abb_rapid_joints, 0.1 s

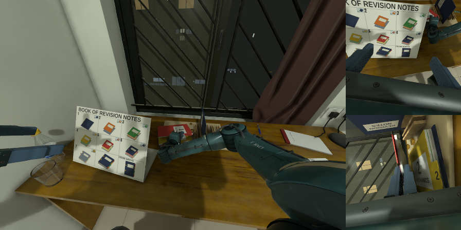R joints 66 28 -105 83 0 -103 25, 575 -283 823, 65 -73 -20, -23 6 -97, 5. L joints 51 60 -17 135 -92 81 13, 403 175 1113, 54 -56 -63, -75 -67 -5, 110. Torso joints 359. Base. Camera 112 -34 1306, 77 -32 -55, -38 -93 0
T_ROB_R: MoveAbsJ [65.6,27.8,-105.3,83.1,0.4,-103.1,24.9], vmax, fine, tool0;
T_ROB_R: g_MoveTo 4.5;
T_ROB_L: MoveAbsJ [51.3,60.3,-16.9,134.8,-92.4,80.9,13.2], vmax, fine, tool0;
T_ROB_L: g_MoveTo 110.0;
Set_torso [358.5];
Set_base [0.0,0.0,0.0];

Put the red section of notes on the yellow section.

T_ROB_R: MoveAbsJ [64.9,27.3,-105.4,82.0,0.1,-102.5,25.4], vmax, fine, tool0;
T_ROB_R: g_MoveTo 0.0;
